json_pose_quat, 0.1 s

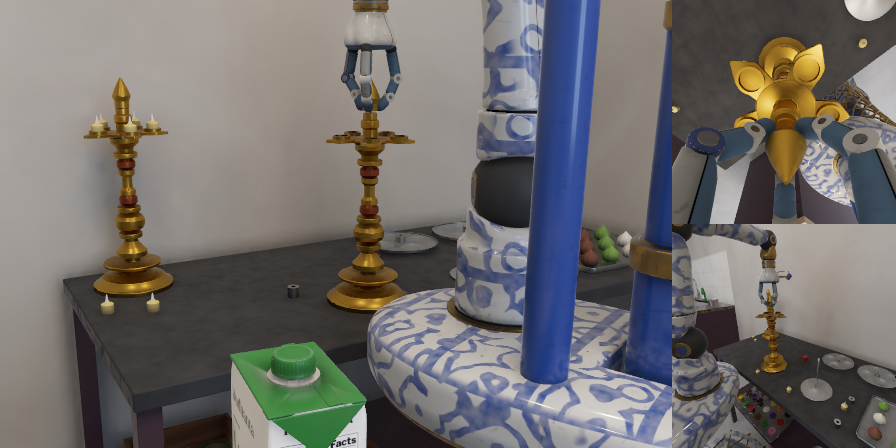R 399 -136 356, 0 0 -100, -100 4 0, 19, tips 0 -16 146, 16 10 146, -15 10 146. Base. Camera -339 850 443, 62 -75 -24, -77 -64 0
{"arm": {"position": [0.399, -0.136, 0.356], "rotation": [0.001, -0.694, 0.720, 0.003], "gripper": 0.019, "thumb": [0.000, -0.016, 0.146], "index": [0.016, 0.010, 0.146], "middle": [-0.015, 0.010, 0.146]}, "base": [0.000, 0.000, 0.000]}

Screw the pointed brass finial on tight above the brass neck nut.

{"arm": {"position": [0.398, -0.136, 0.356], "rotation": [0.002, -0.659, 0.752, 0.002], "gripper": 0.004, "thumb": [0.001, -0.005, 0.140], "index": [-0.001, 0.004, 0.138], "middle": [0.002, 0.001, 0.137]}}
